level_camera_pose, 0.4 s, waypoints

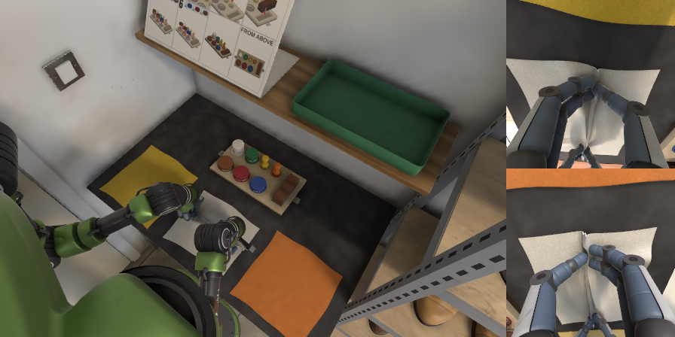R -51 974 310, -1 100 -1, -59 -1 -81, 0, tips 0 -13 143, 12 6 144, -12 3 145. L -193 974 419, -1 100 -1, 59 1 81, 0, tips 0 11 143, 12 -3 143, -12 0 146. Base. Camera 991, 1 85 52, 100 -1 0
R487744328499600499441499419000t500500500i500500500m500500500 L452744355499600499559501581000t500500500i500500500m500500500 B500500500

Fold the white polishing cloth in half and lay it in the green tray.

Rt500510496i500493497m500491496 L452742355500600500559499581038t500521503i500472503m500474501
